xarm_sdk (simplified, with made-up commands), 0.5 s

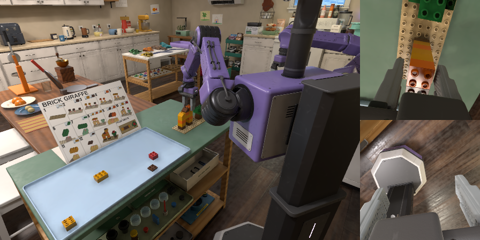R 356 -260 290, 0 0 -100, 0 -100 0, 94. L 575 149 117, 0 0 -100, -87 -49 0, 44. Base. Camera -465 564 618, 84 -29 -46, -34 -94 -2
right.set_servo_cartesian([355.9, -259.6, 290.2, -180.0, 0.1, 0.0])
right.set_gripper_position(850)
left.set_servo_cartesian([575.1, 148.6, 116.9, 180.0, -0.1, -60.7])
left.set_gripper_position(397)
base.move(0.0, 0.0, 0.0)

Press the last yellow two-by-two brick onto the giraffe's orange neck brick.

right.set_servo_cartesian([354.8, -259.8, 290.6, -180.0, 0.0, 0.0])
left.set_servo_cartesian([573.7, 149.5, 128.6, 180.0, -0.1, -60.7])
base.move(0.0, -0.1, 0.0)
